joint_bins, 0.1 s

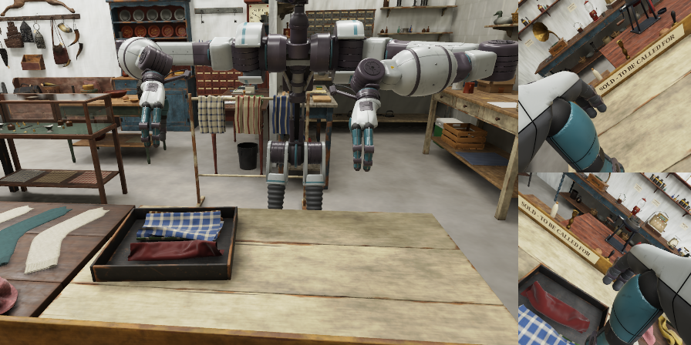R joints 87 93 -74 132 61 -52 41, 550 -402 1133, 13 0 -99, 98 15 13, 90, tips 21 3 153, 30 113 155, 5 113 155. L joints 101 63 -95 139 40 -75 79, 562 179 1085, 11 1 -99, -99 6 -11, 89, tips 21 -3 154, 30 -113 155, 6 -113 155. Torso joints 533. Base. Camera 1499 11 1402, -93 -11 -36, -11 99 -2

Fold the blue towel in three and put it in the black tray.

done
